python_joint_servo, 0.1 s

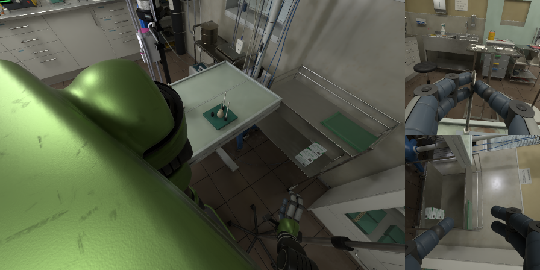R joints -25 -35 144 0 -68 1, 407 -72 127, 90 40 -17, 16 7 99, 49, tips 0 -34 145, 12 33 146, -12 33 146. L joints 91 -16 141 -59 -60 138, -143 531 259, -99 2 -11, 2 100 -1, 1, tips 0 9 146, 12 -9 147, -12 -9 147. Torso joints 585. Base. Head 52 57. Camera 74 56 742, 34 43 -83, 79 -62 0
right.servo_j([-0.430, -0.616, 2.507, -0.003, -1.188, 0.010])
right.gripper.move(0.049)
right.move_thumb(0.000, -0.034, 0.145)
right.move_index(0.012, 0.033, 0.146)
right.move_middle(-0.012, 0.033, 0.146)
left.servo_j([1.583, -0.280, 2.458, -1.022, -1.051, 2.414])
left.gripper.move(0.001)
left.move_thumb(0.000, 0.009, 0.146)
left.move_index(0.012, -0.009, 0.147)
left.move_middle(-0.012, -0.009, 0.147)
torso.move(0.585)
base.move(0.000, 0.000, 0.000)
head.move(0.907, 0.987)

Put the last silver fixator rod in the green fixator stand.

left.servo_j([1.329, -0.351, 2.522, -1.121, -1.137, 2.475])
left.gripper.move(0.000)
left.move_thumb(0.000, 0.002, 0.143)
left.move_index(0.012, -0.002, 0.144)
left.move_middle(-0.012, -0.003, 0.144)
head.move(0.906, 0.987)
